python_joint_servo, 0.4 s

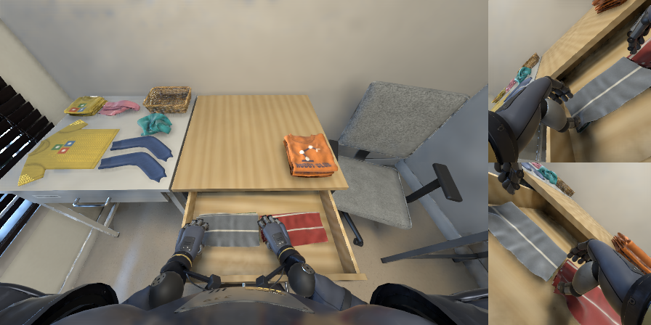R joints -21 35 -48 123 -42 -41 62, 308 -76 737, 33 15 -93, 88 30 36, 57, tips 15 11 124, 21 83 125, 4 83 125, -13 83 122, -27 86 109. L joints -31 38 -41 136 -42 -56 63, 283 143 777, 27 -3 -96, -96 9 -28, 42, tips 15 -18 125, 21 -75 125, 4 -75 126, -13 -76 121, -28 -78 109. Torso joints 703. Base. Head 0 52. Camera 125 0 1407, 61 0 -79, 0 -100 0
right.servo_j([-0.366, 0.608, -0.834, 2.145, -0.738, -0.723, 1.084])
right.gripper.move(0.057)
right.move_thumb(0.015, 0.011, 0.124)
right.move_index(0.021, 0.083, 0.125)
right.move_middle(0.004, 0.083, 0.125)
right.move_ring(-0.013, 0.083, 0.122)
right.move_little(-0.027, 0.086, 0.109)
left.servo_j([-0.544, 0.668, -0.709, 2.368, -0.728, -0.980, 1.107])
left.gripper.move(0.042)
left.move_thumb(0.015, -0.018, 0.125)
left.move_index(0.021, -0.075, 0.125)
left.move_middle(0.004, -0.075, 0.126)
left.move_ring(-0.013, -0.076, 0.121)
left.move_little(-0.028, -0.078, 0.109)
torso.move(0.703)
base.move(0.000, 0.000, 0.000)
head.move(0.001, 0.909)

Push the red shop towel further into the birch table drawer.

right.servo_j([-0.368, 0.587, -0.822, 2.085, -0.769, -0.678, 1.114])
right.gripper.move(0.058)
right.move_ring(-0.012, 0.084, 0.122)
left.gripper.move(0.043)
head.move(-0.001, 0.908)
